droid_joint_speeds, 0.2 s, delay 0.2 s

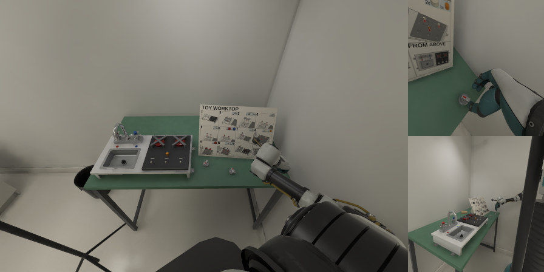R joints -17 47 99 10 -90 108, 278 -568 874, 0 0 -100, -14 -99 0, 33, tips 15 23 124, 23 71 125, 6 71 126, -10 40 66, -22 39 60. Torso joints 445. Base. Head -30 44. Camera 61 -47 1551, 62 -36 -70, -50 -87 0

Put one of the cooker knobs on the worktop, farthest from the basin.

[0.01, -0.15, -0.16, -0.18, 0.25, -0.19, 0.75, -0.001, 0.026, 0.001, 0.000, -0.016, 0.002, 0.000, -0.024, 0.001, 0.000, 0.000, 0.000, 0.000, 0.000, 0.000, 0.000, 0.000, 0.000, 0.00, 0.00, 0.00]
